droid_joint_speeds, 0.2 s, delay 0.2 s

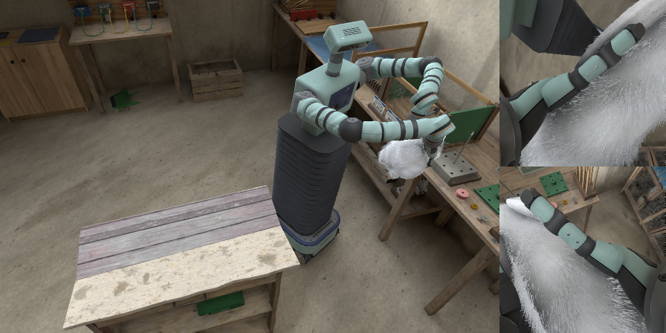R joints 99 39 -73 63 150 -112 88, 509 -58 379, -67 25 -70, 74 10 -66, 81, tips 103 3 28, 18 106 96, 3 104 101. L joints 111 35 -81 85 137 -86 -87, 483 -53 378, 66 -25 -71, 74 11 66, 81, tips 103 -3 28, 19 -107 95, 6 -113 95. Torso joints 346. Base. Camera 778 -1187 1241, -53 47 -71, 66 75 0

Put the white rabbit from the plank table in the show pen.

[-0.01, 0.03, 0.01, 0.04, 0.00, 0.01, 0.00, 0.09, 0.000, 0.000, 0.000, 0.000, 0.000, 0.000, 0.000, 0.000, 0.000, 0.01, -0.01, 0.00, 0.00, 0.00, 0.00, 0.02, 0.02, 0.000, 0.000, 0.000, 0.000, 0.000, 0.000, 0.000, 0.000, 0.000, 0.000, 0.001, 0.001, 0.00]
